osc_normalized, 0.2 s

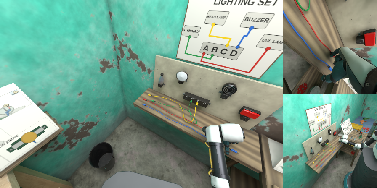R 426 -401 21, -30 -34 -89, 91 -38 -16, 50, tips 15 2 124, 15 91 125, 7 43 75, -10 40 66, -21 39 59. Base. Head 13 41. Camera 93 15 649, 71 17 -68, 22 -98 -1

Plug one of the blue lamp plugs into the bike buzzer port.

[0.005, -0.003, 0.001, 0.000, 0.000, 0.000, -0.05, 0.000, 0.000, 0.000, 0.000, 0.000, 0.000, 0.000, 0.000, 0.000, 0.000, 0.000, 0.000, 0.000, 0.000, 0.000, 0.000, 0.000, 0.000, 0.000, 0.000]
